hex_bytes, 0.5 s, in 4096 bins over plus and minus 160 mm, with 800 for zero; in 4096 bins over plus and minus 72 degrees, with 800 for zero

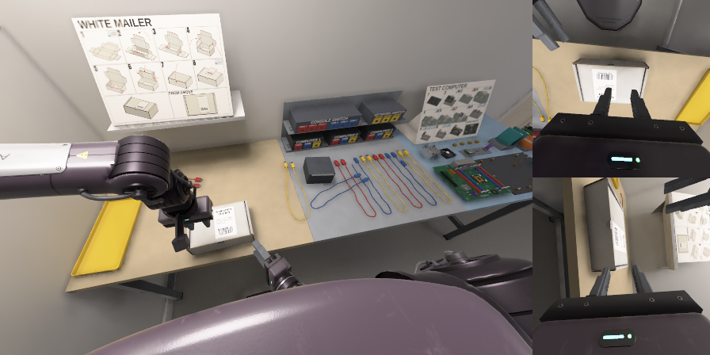R -29 582 172, -59 24 77, -5 -97 25, 40. L -191 480 210, -2 99 10, -98 0 -20, 34. Base. Camera 687, 0 78 62, 100 0 0

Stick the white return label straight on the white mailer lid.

6978CE6DD800800800A258017F97FB800800800B02800800800
